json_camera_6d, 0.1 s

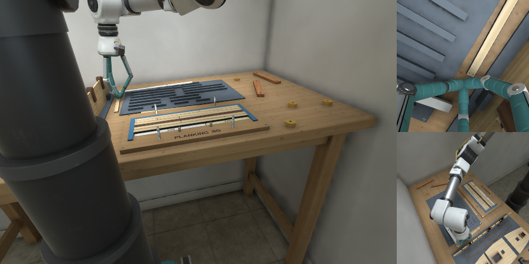R -299 -140 759, -4 86 51, -97 8 -21, 0, tips 0 -4 200, 5 4 200, -5 4 200. Base. Camera 1070, -6 -87 -49
{"arm": {"position": [-0.299, -0.140, 0.759], "rotation": [0.221, 0.510, -0.832, -0.974, 0.077, -0.212], "gripper": 0.000, "thumb": [0.000, -0.004, 0.200], "index": [0.005, 0.004, 0.200], "middle": [-0.005, 0.004, 0.200]}, "base": [0.000, 0.000, 0.000]}

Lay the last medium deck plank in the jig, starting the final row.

{"arm": {"position": [-0.298, -0.135, 0.760], "rotation": [0.221, 0.510, -0.831, -0.974, 0.077, -0.212], "gripper": 0.000, "thumb": [0.000, 0.002, 0.197], "index": [-0.001, -0.001, 0.197], "middle": [0.001, -0.001, 0.197]}, "base": [0.000, 0.000, 0.000]}
